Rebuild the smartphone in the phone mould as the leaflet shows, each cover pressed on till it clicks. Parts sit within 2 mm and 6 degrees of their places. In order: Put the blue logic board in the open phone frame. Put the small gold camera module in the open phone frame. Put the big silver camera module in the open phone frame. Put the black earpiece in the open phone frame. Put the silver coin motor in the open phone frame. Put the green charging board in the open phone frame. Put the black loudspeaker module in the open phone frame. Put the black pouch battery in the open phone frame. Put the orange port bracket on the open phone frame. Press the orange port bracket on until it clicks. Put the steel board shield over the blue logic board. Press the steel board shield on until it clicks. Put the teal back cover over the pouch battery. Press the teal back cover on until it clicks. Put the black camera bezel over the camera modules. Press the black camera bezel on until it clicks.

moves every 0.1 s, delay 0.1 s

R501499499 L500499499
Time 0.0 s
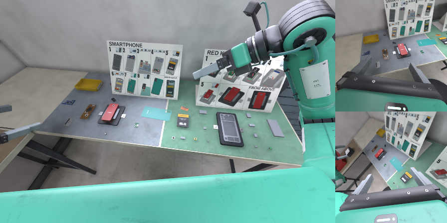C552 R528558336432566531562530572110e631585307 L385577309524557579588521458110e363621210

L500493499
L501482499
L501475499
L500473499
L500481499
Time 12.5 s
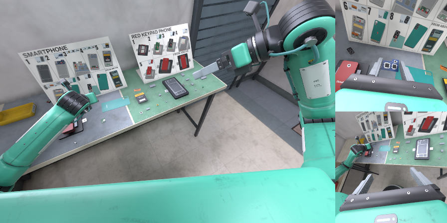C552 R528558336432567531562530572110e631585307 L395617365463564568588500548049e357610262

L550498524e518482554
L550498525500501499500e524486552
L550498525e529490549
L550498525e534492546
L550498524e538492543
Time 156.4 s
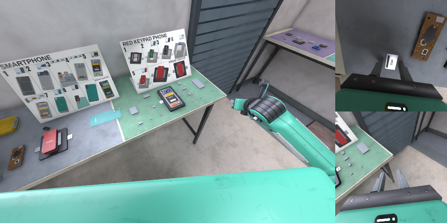C551 R587613356509564576599500489035e643611253 L325636269500600500588500548034e352571181

L499505499500500500497
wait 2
L499504499500499500508
L499502499
L499500499
L500498499
L500496499
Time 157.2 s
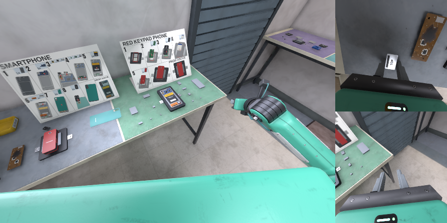C552 R587613356509564576599500489035e643611253 L326636269500600500587500549031e352571181

L500495499
L501493499
L501491499
L501492500
L500495500
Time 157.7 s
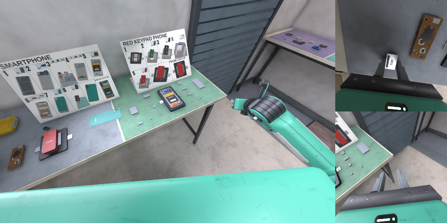C552 R587613356509564576599500489035e644611253 L326633269500600500587500549031e352571181

L500497499
hold
hold
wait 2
L504486502500503500500e500502500
L510473506500506500500e499501501
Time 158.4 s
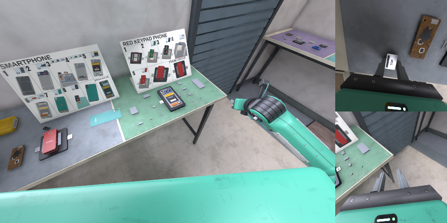C552 R587613356509564576599500489035e644611253 L326632269500600500587500549031e352570181

L523473515500508500500e494497509
L535482524500510500500e489494517
L542490530500512500500e486494523
L544496531500511500500e485495527
L544498531500511500500e484493531
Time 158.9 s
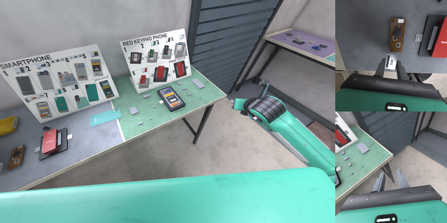C552 R587613356509564576599500489035e643611253 L339622279500600500594500534031e348569187

L544499531501511499500e484490535
L544499531501511499500e484488538
L544499531500511499500e485489545
L544498531500511500500
L544498531501511500500
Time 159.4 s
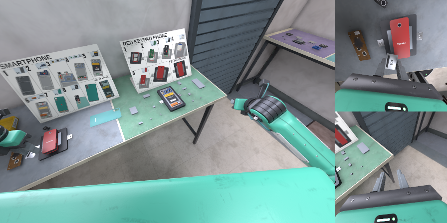C552 R587613356509564576599500489035e643611253 L363622297500600500599500513031e340564208

L545499530501511499500
L544499531500511499500
L544499531500510499500
L544498531501510500500
L543498531501511500500
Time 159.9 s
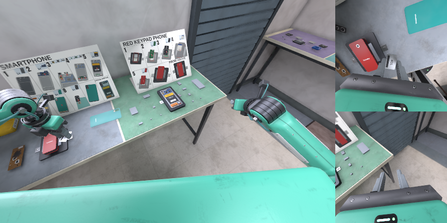C552 R587614356509564576599500489035e643611252 L387622314500600500600500493031e336555239

L543499531500511499500
L543499531500511499500e517485560
L543499531501511500500
L544498531501511500500
L544498531500511499500
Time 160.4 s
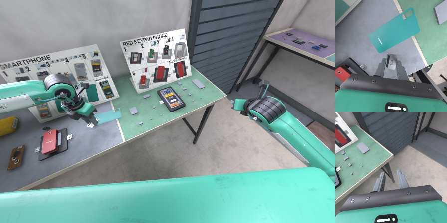C552 R587614356509564576599500489035e643611252 L413621334500600500596500470031e347546278

L543498531500511499500e530493550
L543499531501511500500e534493548
L543499531501511500500e537496546
L543498531501511500500
L543498531501511499500
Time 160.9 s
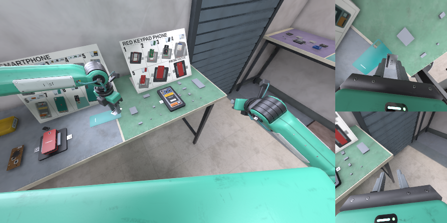C552 R587613355509564576599500489035e643611252 L435620350500600500588500453031e361543299

L543499531501511499500
L543499532501510500500
L543499531501510500500
L543499531501511499500e547502529
L543498531501511499500
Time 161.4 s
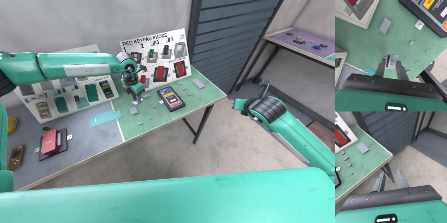C552 R587614355509564576599500489035e643611251 L461620369501600500575499434031e389544320

L542498532501511500500
L542499532500511500500
L542500532501511500500
L542500531501511500500
L539506529501511499500
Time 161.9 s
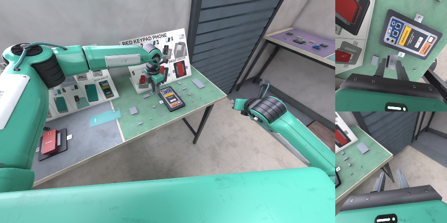C552 R587613355509564576599500489035e643611251 L483620385501600499562499421031e411548329

L534512526501510499500
L521518516501508500500
L508518507501505500500
L500512501
hold
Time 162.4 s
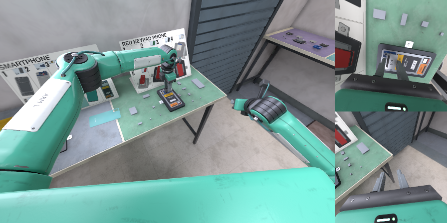C552 R586613355509564576599500489035e643611251 L498628396501600499548499412031e432556333

hold
hold
hold
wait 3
L498499499
L497499499
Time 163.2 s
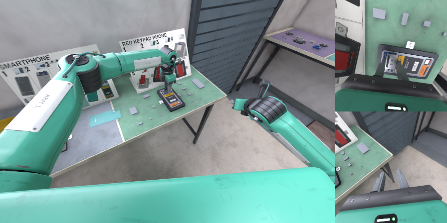C552 R587613355509564576599500489035e643611251 L498628396501600500548499412031e432556333

hold
hold
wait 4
L499502499
L499506499501500501500
L499507499
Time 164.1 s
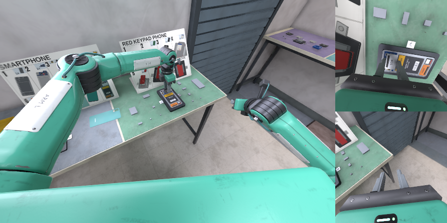C552 R587613355509564576599500489035e643611252 L497629396501600500548499412031e431556333

L500504499
L499502499
hold
hold
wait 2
L499499499500500500510
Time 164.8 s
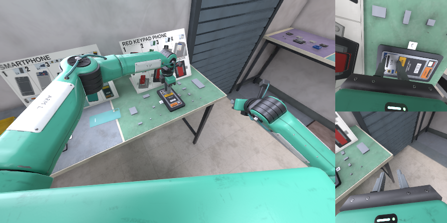C552 R587613355509564576599500489035e643611252 L497631396500600501548500412031e432557333

L499499499500500500507
hold
hold
L499498498
L499496499
L499496499
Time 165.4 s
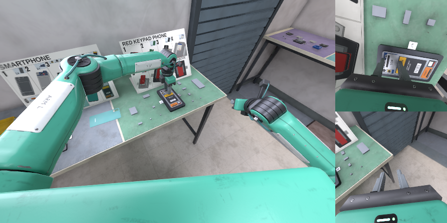C552 R587613355509564576599500489035e643611251 L497631396500600501548500412038e432557333

hold
hold
L499498499
hold
hold
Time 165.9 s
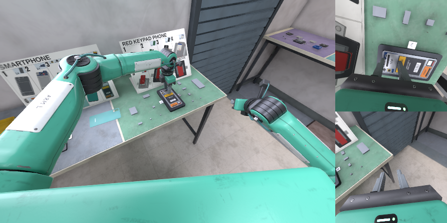C552 R587613355509564576599500489035e643611251 L497630396500600501548500412038e432557333

hold
L499499499500500500494
hold
L500499499500500500494
hold
L499499499500500500494
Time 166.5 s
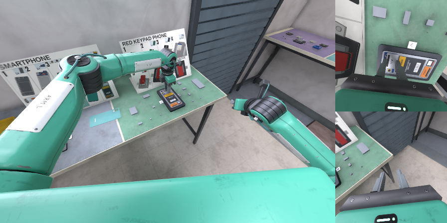C552 R587613355509564576599500489035e643611251 L497630397500600500548500412025e432557333

hold
L499499499500500500494
hold
L499499499500500500496
hold
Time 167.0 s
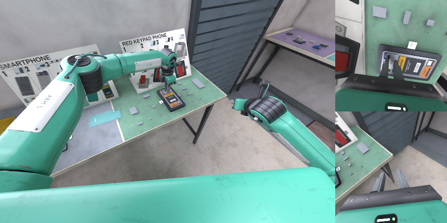C552 R587613355509564576599500489035e643611251 L497630397500600500548500412009e432557333

L499499498500500499497
hold
L499499499500500500497
hold
hold
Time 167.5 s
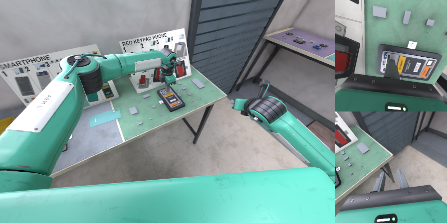C552 R587613355509564576599500489035e643611251 L497630397500600500548500412000e432557333

L499498499
L499499499
L499500499
L499502499
L499502499
L499502499
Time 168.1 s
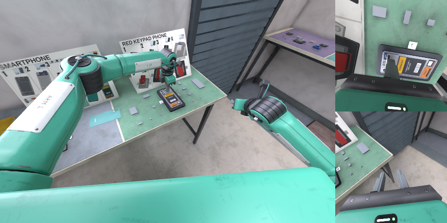C552 R587613355509564576599500489035e643611252 L497631397500600500548500412000e432558333

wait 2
L499502499
L499504499
L499505499
L499507499
L499508499
L499509499
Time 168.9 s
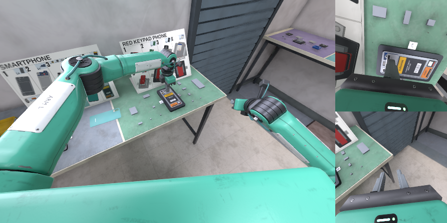C552 R587613356509564576599500489035e643611252 L497631397500600500548500412000e433558333

hold
hold
L499505499
L499501499
L499498499
L499494499
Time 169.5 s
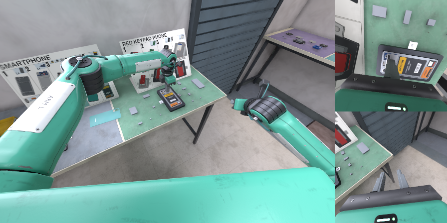C552 R587614355509564576599500489035e643611252 L497631397500600500548500412000e433558333

L499488498
L499486498
L499491499
hold
hold
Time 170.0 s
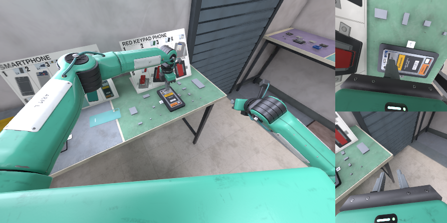C552 R587613355509564576599500489035e643611251 L497627397500600500548500412000e432555333

L499499498
hold
L499496499501500500540
L496486498502500498540
L491476495503500495540
L477477487504501492540
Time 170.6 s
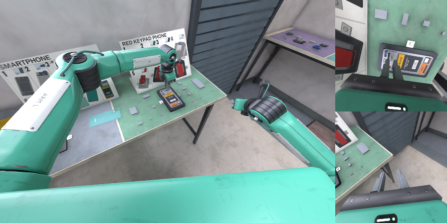C552 R587613355509564576599500489035e643611251 L497625396501600501548500412021e430554332

L465485479505501490540
L458492476505501489530e431496482
L456498475505501489500e433501477
L456501474504501489500e435507472
L457502474504501489500e439510468
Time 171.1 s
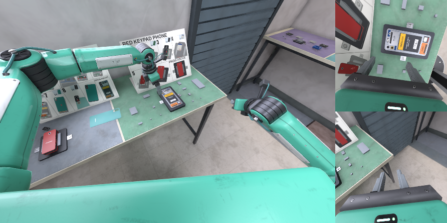C552 R587613355509564576599500489035e643611251 L479618387518598511547501411091e397550325

L457502475505501489500e444511465
L456501475505502489500e446512460
L456500475504502489500
L457501474504501489500
L457501475504501489500
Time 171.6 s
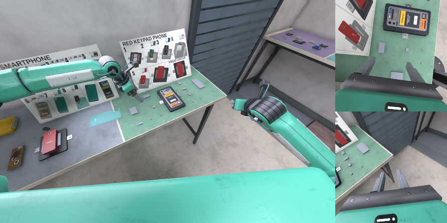C552 R587614355509564576599500489035e643611251 L456619374538590519544500410091e365555304

L457501475504501490500
L457500475505501490500
L458500475505501489500
L458501476504501489500
L458502476504501489500
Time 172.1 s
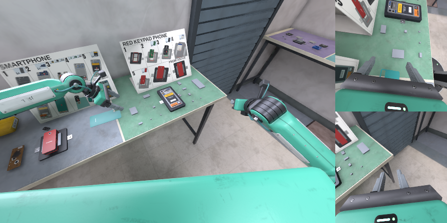C552 R587614355509564576599500489035e643611252 L432619360555579527543500410091e345562274

L460508477505501489500
L466514480505501490500
L479518487503501492500
L492519494502501495500
L499512499e501501504
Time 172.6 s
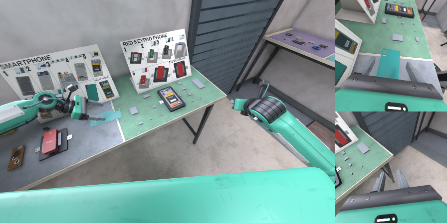C552 R587613356509564576599500489035e644611252 L413625350569565531541500409091e338564252

hold
hold
L500499498
hold
hold
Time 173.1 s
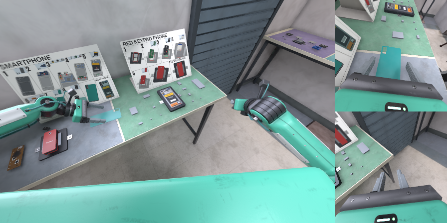C552 R587614356509564576599500489035e643611252 L413628349570564532541500409091e338564252

hold
hold
hold
L502499499
hold
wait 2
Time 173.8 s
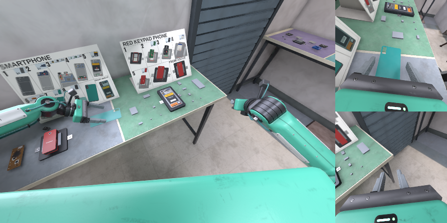C552 R587614356509564576599500489035e644611252 L413628349570564532541500409091e338564252

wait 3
L500507500
L499513501
L499513501
L499510500
L500505499
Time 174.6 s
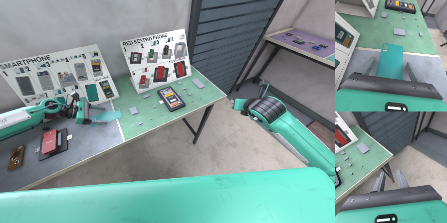C552 R587614356509564576599500489035e644611252 L413634350570564532541500409091e339566254

hold
hold
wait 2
L501500499500500500497
hold
L501500499500500500497
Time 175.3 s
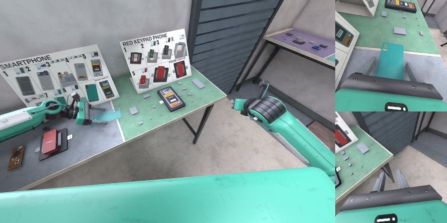C552 R587614356509564576599500489035e643611252 L412634350570564532541500409088e339566254

hold
L501500499500499500497
hold
L501500499500500500497
hold
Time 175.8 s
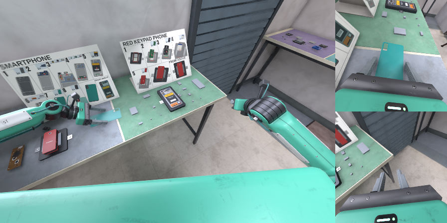C552 R587614356509564576599500489035e643611252 L413634350570563532541500409079e339566254

L500500499500500500497
hold
L501500499500500500497
hold
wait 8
L501485500500496500500
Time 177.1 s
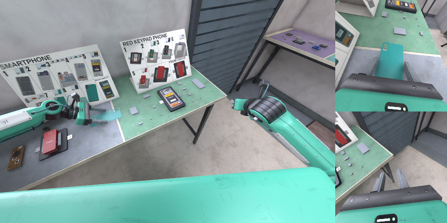C552 R587614356509564576599500489035e643611252 L413634350570563532541500409076e339566254

L504471502499492501500
L513467506498487503500
L524473509498483504500
L530482512497483504500
L533490512496483504500
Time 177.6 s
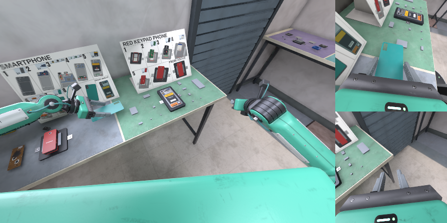C552 R587613356509564576599500489035e644611252 L420621353559567545560500420076e338562253

L535496513496483505500
L537498513496482505500
L538499514495481504500e520504551
L538499514495481504500e525505554
L539498513496481503500e531506555
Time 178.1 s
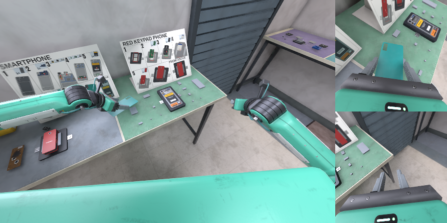C552 R587613356509564576599500489035e643611252 L440620361537576554583500444076e345562275

L540499513496481502500
L540499514497481501500
L541499514499481500500
L541498514502480500500e548509547
L541498513503481500500
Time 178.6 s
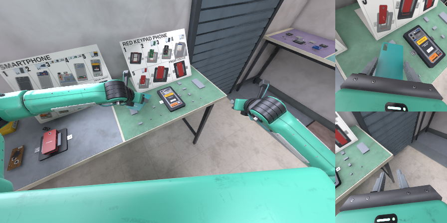C552 R587614355509564576599500489035e643611252 L462620369515579559597499476076e365567303

L540496513505482499500
L539497513506482499500
L538497514507482500500e558509530
L538497513508482501500e561505527
L537498513507482501500e562505522
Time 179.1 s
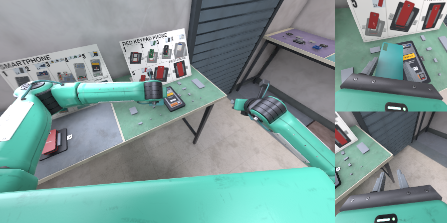C552 R587613355509564576599500489035e643611252 L484619377493573568599500511076e394573322

L536500512507482501500e562495519
L533505511506483502500e562484516
L529509509506483502500e560483511
L519514505504487501500e547488506
L507517501502491501500e528494502
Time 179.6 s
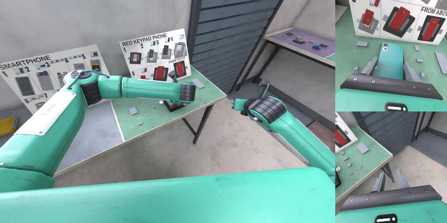C552 R587614355509564576599500489035e643611252 L502622383467564570590499543076e428569332

L500512500e515496501
L499504499
hold
hold
hold
hold
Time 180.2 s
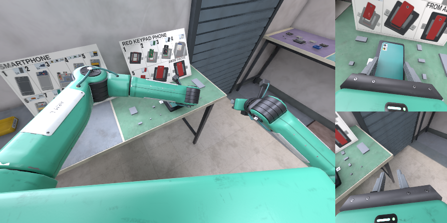C552 R587613355509564576599500489035e643611252 L503626384463563568588499548076e435566332

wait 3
L498499499500499500500
hold
hold
L499499499
hold
hold
L496502502
L494504504
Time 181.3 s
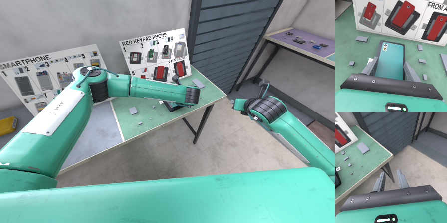C552 R587613355509564576599500489035e643611252 L502626384463563568587500548076e435566332

L495505503
L498505501
L499503500
hold
hold
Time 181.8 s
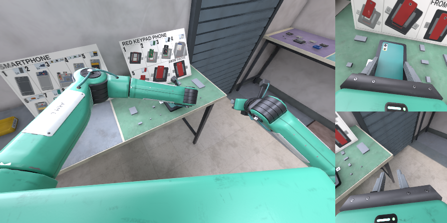C552 R587613355509564576599500489035e643611252 L501629385463563568587500549076e435567332

hold
hold
L499499499500500500507
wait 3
L499497499
L499495499
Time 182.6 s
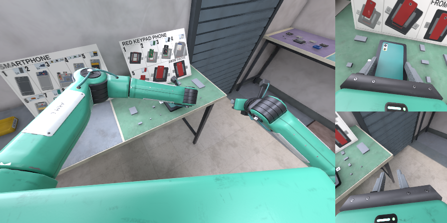C552 R587613355509564576599500489035e643611252 L501629385463563568587500549083e435567332

L499495499
hold
L499498499
hold
hold
L500499499
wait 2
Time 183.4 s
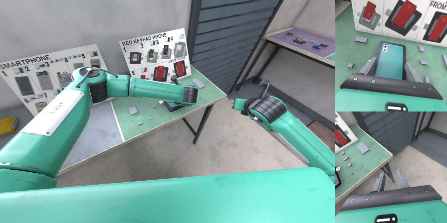C552 R587613355509564576599500489035e643611252 L501628385463563568587500549083e434567332

hold
L499499499500500499494
hold
L499499499500500500494
hold
L499499499500500500494
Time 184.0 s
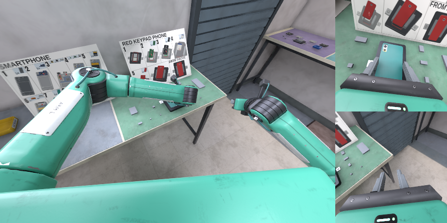C552 R587613355509564576599500489035e643611252 L501628385463564568587499549071e434567332

hold
L499499499501500500494
hold
L500499499500500500494
hold
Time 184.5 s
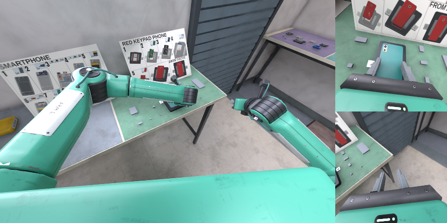C552 R587613355509564576599500489035e643611252 L501628385463563568587499549053e434567332

L499499499500500500494
hold
L499499499500500500494
hold
L499499499500500500494
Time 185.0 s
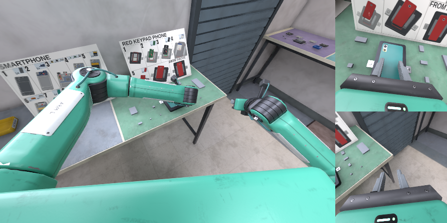C552 R587613355509564576599500489035e643611252 L501628385463563568587500549041e434567332

hold
L499499499500500500494
hold
L499498499500500499494
hold
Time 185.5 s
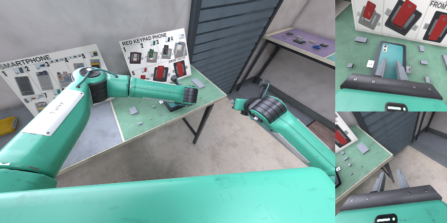C552 R587613355509564576599500489035e643611252 L501628385463563568587500549029e434567332

L499499499500500500494
hold
L500499499501500500494
hold
L499499499500500500497
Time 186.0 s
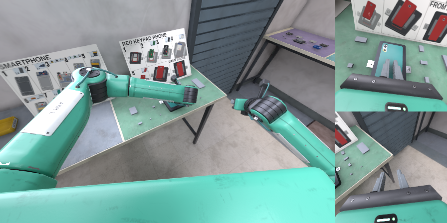C552 R587613355509564576599500489035e643611252 L501628385463563568587499549011e434567332

hold
L499499499500500500497
hold
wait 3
L499499500
L499500500
